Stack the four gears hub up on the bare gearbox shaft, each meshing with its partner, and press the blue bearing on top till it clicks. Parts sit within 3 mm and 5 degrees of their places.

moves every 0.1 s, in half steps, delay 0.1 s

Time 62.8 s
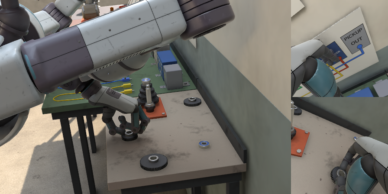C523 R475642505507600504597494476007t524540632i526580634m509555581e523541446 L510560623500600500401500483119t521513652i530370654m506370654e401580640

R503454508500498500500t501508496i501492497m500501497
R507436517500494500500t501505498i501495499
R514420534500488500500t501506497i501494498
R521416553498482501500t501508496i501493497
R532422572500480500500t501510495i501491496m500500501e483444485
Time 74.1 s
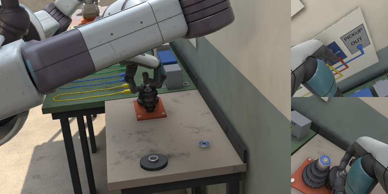C523 R492626544505600506599494515009t525537633i528577636m509556579e523541445 L511560623500600500401500483119t521513652i530370654m506370654e401580640

R498512501
hold
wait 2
R498502501500496500500
R498502501500492500500
hold
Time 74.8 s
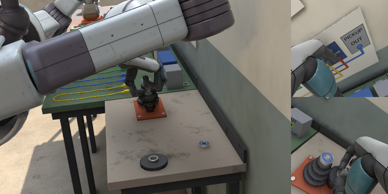C523 R492628544505600506599494516009t525537633i528577636m509556579e524542445 L510560623500600500401500483119t521513652i530370654m506370654e401580640

hold
hold
Rt501508497i500492496
Rt501500500i500499500
Rt500499500i500501500
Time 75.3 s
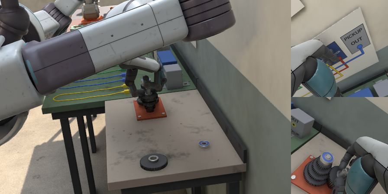C523 R492628544505600506598494518009t525537633i527577636m509556579e524542445 L510560623500600500401500483119t521513652i530370654m506370654e401580640

hold
Rt500498500i500501500
Rt500498500i500501500
Rt500494501i500505500m500500501
R500496500t499491500i498510499m500499506
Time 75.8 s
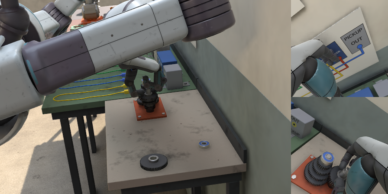C523 R492628544505600506598494518012t525535633i528579636m509556579e524542445 L510560623500600500401500483119t521513652i530370654m506370654e401580640

R500488500t499491501m500498509
R499478498t499496500i498503499m500498509
R500468493t499502500m500500507
R500466478500504500500t500504500m500501505
R500474454500512500500i500499500m500501504
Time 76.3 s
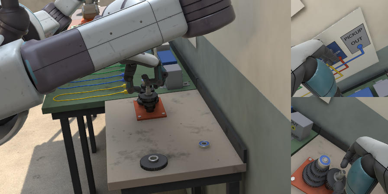C523 R492622542505600506598494517021t524529633i525587635m509554591e523539442 L510560623500600500401500483119t521513652i530370654m506370654e401580640

R500484432500520500500
R502490421500530500500
R502496417498536501500e500478468
R501504415497538499500e491456480
R501506415497538499500e492458477
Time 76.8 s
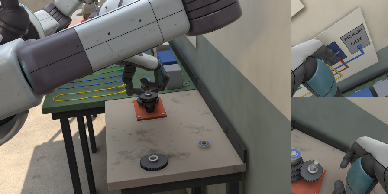C523 R492619524506600506600495494020t524530633i525586635m509554593e524536434 L511560622500600500401500483119t521513652i530370654m506370654e401580640

R501510415497538499500e492460477
R501512415498538501500e489458476
R501514415497538499500e495474475
R501516415497538499500e503502469
R502518417497540499500e506508467
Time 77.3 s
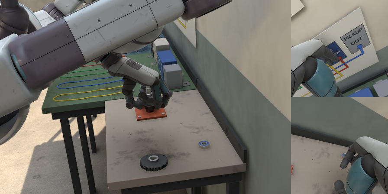C523 R492622502508600504592494461020t524530633i525586635m509554593e522527427 L510560623500600500401500483119t521513652i530370654m506370654e401580640

R502522417498540501500e494480473
R502524417498538501500e489474473
R501526420497538499500e499494467
R500532421498538501500e497494471
R501538427498538501500e493486483
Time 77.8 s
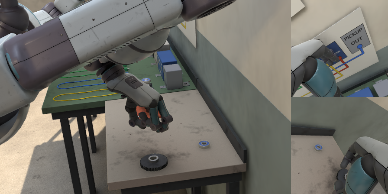C523 R492630479508600501571495430020t524530633i525586635m509554593e522525416 L510560623500600500401500483119t521513652i530370654m506370654e401580640

R502540436498534501500e498498482
R500538450497528499500e510520479
R499530467498520501500
R500520483498512501500
hold
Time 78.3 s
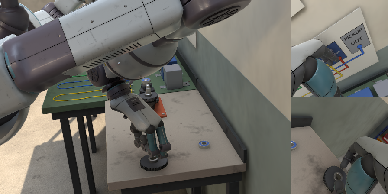C523 R492638467507600499554495416020t524530633i525586635m509554593e523528412 L510560622500600500401500483119t521513652i530370654m506370654e401580640

R499502498
hold
hold
R503508501t500501500i500498500
R503516501t500501499i500497499m500500499
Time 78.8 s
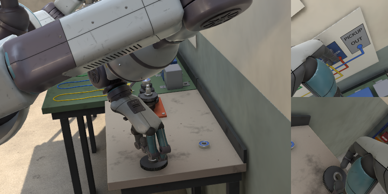C523 R492638467507600498553495416019t524530633i525586635m509554593e523528412 L510560623500600500401500483119t521513652i530370654m506370654e401580640

R501516502t500499500i500499500m499500500
R500512500t500502500i500497500m500500501
R500508500t500504500i501496500m500500501
Ri501495500
Rt500503500i501495500
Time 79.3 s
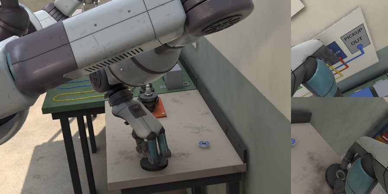C523 R493642467507600498553495416014t524534633i526581635m508554593e524531413 L510560623500600500401500483119t521513652i530370654m506370654e401580640

Rt500502500i500501500
R500502500t500502500
Rt500503500
hold
Rt500503501
hold
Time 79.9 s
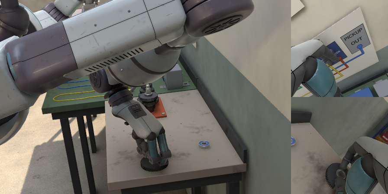C523 R493642467507600498553495416009t524538633i526582635m508554593e524531413 L510560623500600500401500483119t521513652i530370654m506370654e401580640

Rt500503500
hold
R500504500t500500499i500497499m500500499
Rt501505497i501491497m500500496
Rt501511495i502486494
Rt501513494i502486494m500500496
Rm500500496
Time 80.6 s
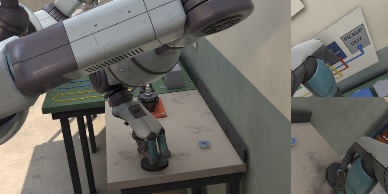C523 R493642467507600498553495416007t524540632i526580634m508554589e524531413 L510560623500600500401500483119t521513652i530370654m506370654e401580640

Rm500500496
Rm500500496
R500492500m500500496
R501480502
R501462512500496500500t502514494i503485494m500500496
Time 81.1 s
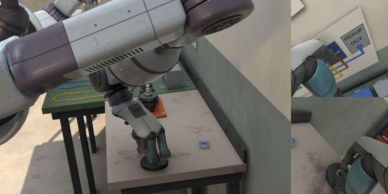C523 R493641467507600498553495416007t524540632i526580635m508555583e524531413 L510560623500600500401500483119t521513652i530370654m506370654e401580640

R498446523500490500500e483454504
R499434542500478500500m500501497e478444515
R499432559500468500500e478446522
R499440570500464500500e481458530
R499450578500464500500e485466534
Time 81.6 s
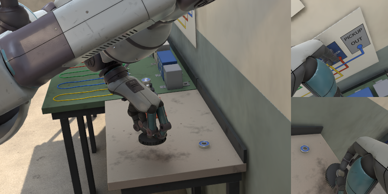C523 R492625479507600499570494429007t524540633i527580636m508556579e519518417 L510560623500600500401500483119t521513652i530370654m506370654e401580640

R500458582500464500500e485472542
R501464587502464499500e486476541
R500470589502462499500e489482541
R498474590502462499500e491488540
R498480590503462501500e491494540
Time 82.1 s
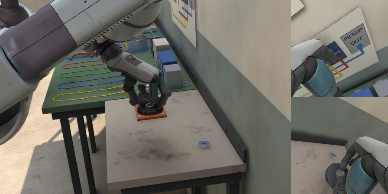C523 R492616502508600501590494456007t524540633i527580636m508556579e516512428 L510560623500600500401500483119t521513652i530370654m506370654e401580640

R499484592503464501500e495496535
R502486593503464501500e492500539
R501492594503462501500e506528534
R499496595503462501500e518552531
R501500591503464501500
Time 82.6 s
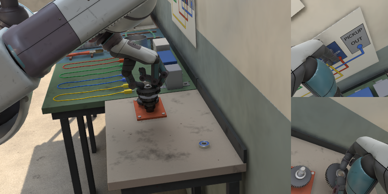C523 R492613527506600504599494489007t524540633i527580636m508556579e516516438 L510560623500600500401500483119t521513652i530370654m506370654e401580640

R502502581503466501500
R499504570503472501500
R499506552502480499500
R500504532502486499500
R501502516
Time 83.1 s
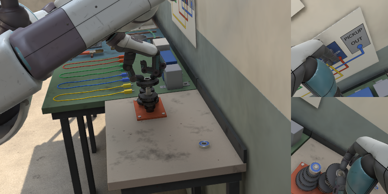C523 R491614542505600504599494510007t524540633i527580636m508556579e516520445 L510560623500600500401500483119t521513652i530370654m506370654e401580640

R502500503503498501500
hold
hold
R498502501502502499500
R497508502
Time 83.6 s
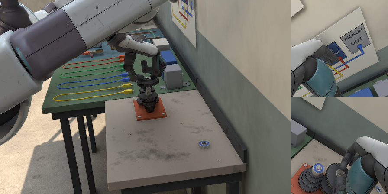C523 R492615543505600506599494512007t524540633i527580636m508556579e517521445 L510560623500600500401500483119t521513652i530370654m506370654e401580640

R497516502500502500500e507520507
R498520501e513536505
R500526500e518552505
R502530499e515548504
R501528497t503515493i502486492m500500499e513540501
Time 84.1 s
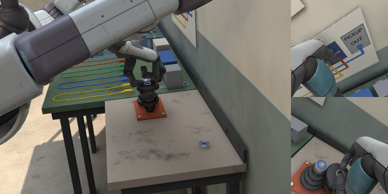C523 R491620544505600506599494511007t524540633i527580636m508556579e519528447 L510560623500600500401500483119t521513652i530370654m506370654e401580640

R499518498e510534500
R500510500
hold
hold
hold
R500502500500498500500
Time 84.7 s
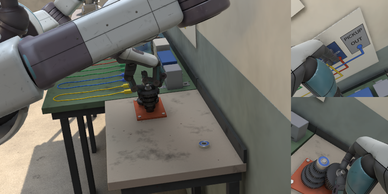C523 R491623544505600506599494511007t525540633i526580635m509556578e521535447 L510560623500600500401500483119t521513652i530370654m506370654e401580640

R500502500500494500500
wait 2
R500504500t502511496i502489495
R500502500t501504499i501496499
Rt500499500i500501500
hold
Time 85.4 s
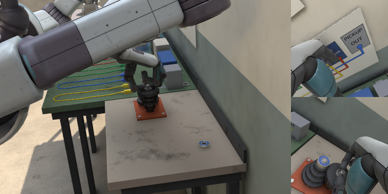C523 R491623544505600506599494513007t525540633i527580635m509556578e522535446 L510560623500600500401500483119t521513652i530370654m506370654e401580640

Rt500499500
Rt500499500i500501500
Rt500496500i499503500
R500498500t500490502i499507500m500499504
R500488500t500488500i499509500m500500507
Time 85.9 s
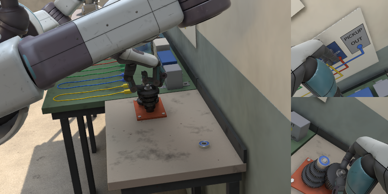C523 R491623544505600506599494513012t525537633i526583635m509556578e521535446 L510560623500600500401500483119t521513652i530370654m506370654e401580640

R506480491t499488501i499505500m500500507
R515476476t500495500i500501500m500500508
R529480454t499500500m500500507
R541488432t500503500m500499506
R551500415499502503500
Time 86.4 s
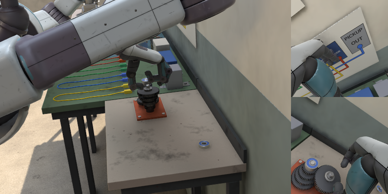C523 R496619537506600506599494513025t524526634i525589635m509555590e522532439 L510560623500600499401500483119t521513652i530370654m506370654e401580640

R556510404t500501500
R559518402
R558524403e499510380
R557528406500502500500e494514381
R555532407e490520381
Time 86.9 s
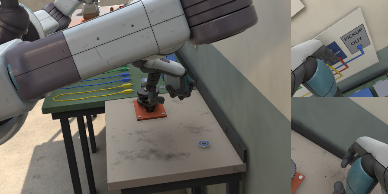C523 R512623510505600506599495512023t524528634i525589635m509554592e524534402 L510560623501600499401500483119t521513652i530370654m506370654e400580640

R555540407e484526387
R553546411
R548548422498502501500
R538548435
R527544455
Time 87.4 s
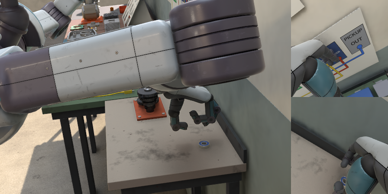C523 R525634489504600506599495511023t524528634i525589635m509554592e521541379 L510560622500600500401500483119t521513652i530370654m506370654e400580640

R517534472
R509522484
hold
R500502500
hold
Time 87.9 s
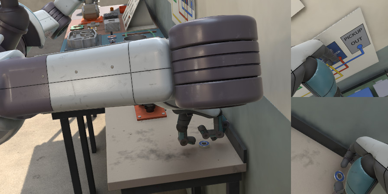C523 R528640484504600505599495511023t524528634i525589635m509554592e519546371 L510560623500600500401500483119t521513652i530370654m506370654e400580640

hold
R502510499i500499500
R503518501t500503499i500497499m500500499e504506502
R503520501t500501500i500498500m500500501e504510502
R502514499t500504500i500496500e502504503
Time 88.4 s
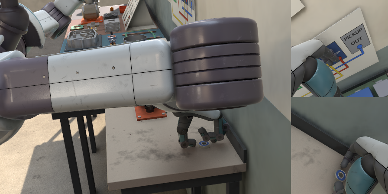C523 R528643484504600505599495511021t524529633i525587635m509554592e519547372 L510560623500600500401500483119t521513652i530370654m506370654e401580640

R500510500t500504500i500495500
hold
Ri501495500
Rt500502500i500495500
Rt500502501i500501500
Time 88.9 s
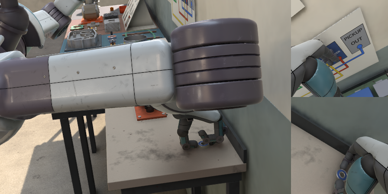C523 R528644484504600505599495511014t524533633i526580635m509554593e519548372 L510560623500600500401500483119t521513652i530370654m506370654e401580640

R502506499t501503499i501497498m500500498
Rt501508497i501492496m500500496
Rt501511496i502487494
Rm500500496
Rt501512497i502486495m500500496
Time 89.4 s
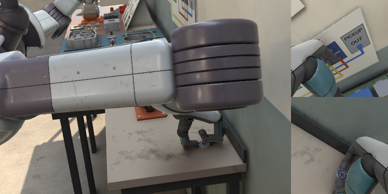C523 R528644484504600505599495511011t524535632i526580634m509554589e520548372 L510560623500600500401500483119t521513652i530370654m506370654e401580640

R500502500m500500496
R500492500m500500496
R498480504m500500496
R493458512
R487438523m500500496
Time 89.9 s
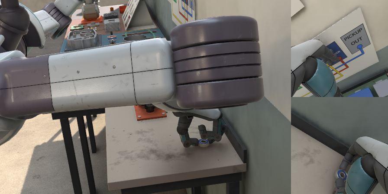C523 R528640485504600506599495511011t524535633i526579636m509554583e519546373 L511560623500600500401500483119t521513652i530370654m506370654e401580640

R474428544e505450540
R463426563e511448567
R454434579500500500500m500501498e514448589
R448444588
R445456593
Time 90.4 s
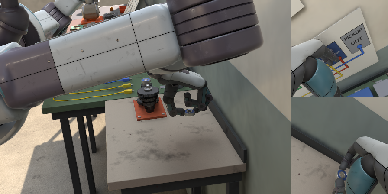C523 R519623499504600506599495511011t524535633i526579636m509555579e521535385 L510560623500600500401500483119t521513652i530370654m506370654e401580640

R444464596
R443474599e506476624
R443482599
R442488600
R443494599
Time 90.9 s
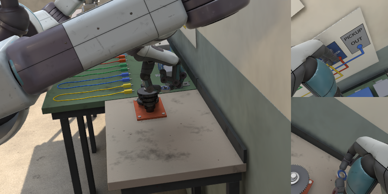C523 R504616524504600506599495511011t524535633i526579636m509555579e523528417 L510560623500600500401500483119t521513652i530370654m506370654e401580640

R452502586
R460506570
R472506548
R481504530
R492502513
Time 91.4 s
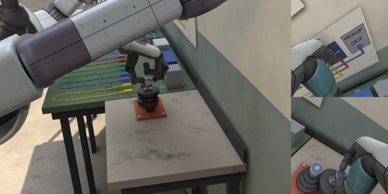C523 R493616543504600505599496511011t524535633i526579636m509555579e521530443 L510560623500600500401500483119t521513652i530370654m506370654e401580640

R498502504
hold
R500500500
hold
R497504499e498494501
R497508499
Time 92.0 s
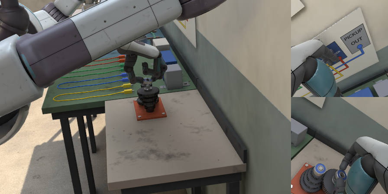C523 R492617544504600506599496511011t524535633i526579636m509555579e521530445 L510560623500600500401500483119t521513652i530370654m506370654e401580640

R497512499
R500512500
R502512499
R500512500
R500512500
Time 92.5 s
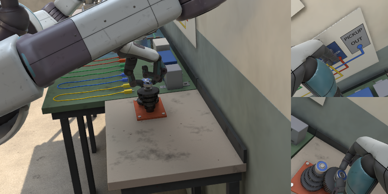C523 R492620544504600506599496511011t524535633i526579636m509555579e520531446 L510560623500600500401500483119t521513652i530370654m506370654e401580640

R500510500
R500506500
hold
hold
R500512500t502516494i504482491m500501500
R500518500t502517493i504481490
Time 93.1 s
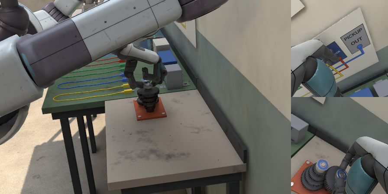C523 R492621544504600506599495511011t524536632i526579635m509555579e521532446 L510560623500600500401500483119t521513652i530370654m506370654e401580640

R500522500
R500526500
R500530500
R500530500
R502530499
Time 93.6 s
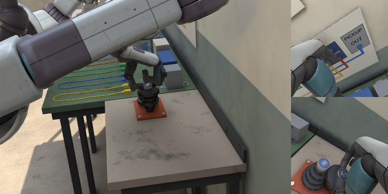C523 R492623545505600507599495511010t524537630i528579633m509556579e521533447 L510560622500600500401500483119t521513652i530370654m506370654e401580640

R502530499
Ri501482494
hold
hold
hold
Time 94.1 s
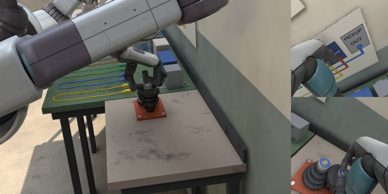C523 R492623545504600507599495511010t524537630i526579633m509556579e521534447 L510560622500600500401500483119t521513652i530370654m506370654e401580640

R503518498
R503508498t502514496i503483494
R503502498
R503496498
R502492499
R502492499
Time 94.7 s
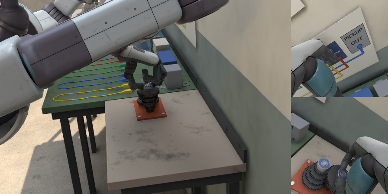C523 R492622545504600506599495511010t524537631i526579634m509556579e521533446 L510560623500600500401500483119t521513652i530370654m506370654e401580640

R502492499
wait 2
R502498499t501507497i501491496
R502502499t500500499i500499500
Rt500499500i500501500
hold
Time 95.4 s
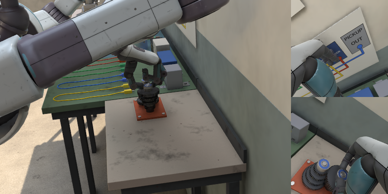C523 R492622545504600506599496511012t523536632i526580635m509556579e521533446 L510560623500600500401500483119t521513652i530370654m506370654e401580640

Rt500499500
R502502499t500499500i500501500
Rt500496501i499503500
R502498499t500496500
R502488499t501492501i499508500m500499505
R500472500t501492501i499508500m500498509
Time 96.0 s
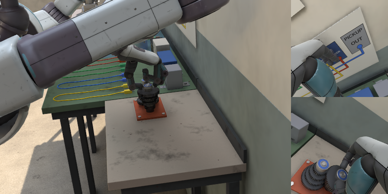C523 R492621544504600506599495511020t523529633i525585635m509556580e521532446 L510560623500600500401500483119t521513652i530370654m506370654e401580640

R498456501t500496500m500498509
R500438500t500499500m500500507
R500422500m500500506
R500418500
R500426500
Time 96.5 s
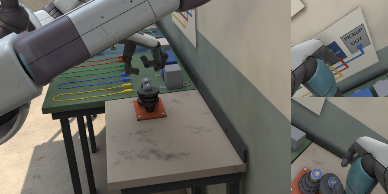C523 R492606544504600506599495511027t524525633i525591635m509554591e519526443 L510560623500600500401500483119t521513652i530370654m506370654e401580640

R501440502e488466486
R501460502e488472493
R500478500e494484494
R500490500
hold
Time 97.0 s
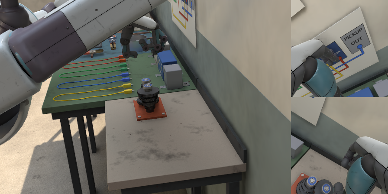C523 R492594544504600506599496511027t524525633i525591635m509554592e517518439 L510560623500600500401500483119t521513652i530370654m506370654e401580640

hold
hold
hold
hold
hold
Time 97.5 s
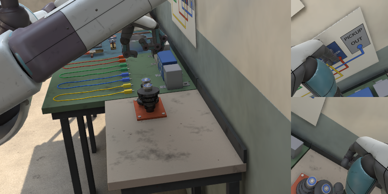C523 R492594544504600506599496511027t524525633i525591635m509554592e517518439 L510560623500600500401500483119t521513652i530370654m506370654e401580640

hold
hold
hold
hold
hold
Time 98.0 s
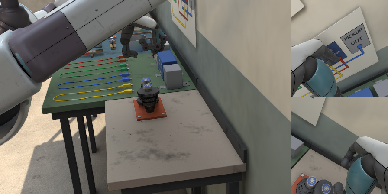C523 R492594544504600506599496511027t524525633i525591635m509554592e517518439 L510560623500600500401500483119t521513652i530370654m506370654e401580640

done
